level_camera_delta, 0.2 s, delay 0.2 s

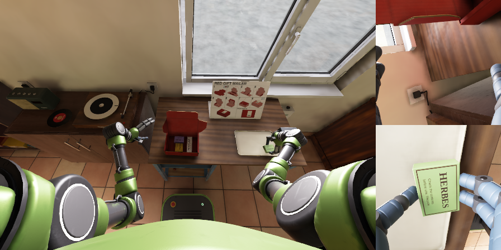R 561 883 366, 1 99 -13, 15 -13 -98, 45, tips 0 -31 145, 12 31 146, -12 31 146. L -249 752 433, 58 53 62, -36 85 -39, 126, tips 0 75 145, 12 -74 147, -12 -74 147. Base. Head 0 58. Camera 946, 0 85 53, 100 0 0

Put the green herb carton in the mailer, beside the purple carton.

R380484500502476501485t500515496i500487497m500487497 L499500500i500500500m500500500 B500500500
